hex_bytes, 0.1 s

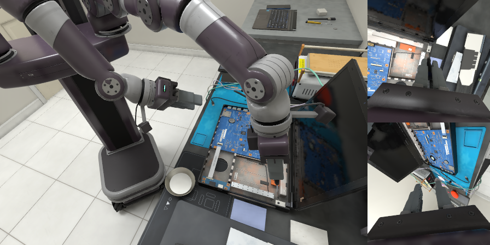R -7 356 406, 85 49 20, -53 73 43, 32. L 166 403 209, 22 94 -25, -27 -18 -94, 11. Camera 1291, -7 73 68, 99 10 0

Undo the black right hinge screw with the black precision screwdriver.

800800800800800800A927E87EC8237E681E811FFF
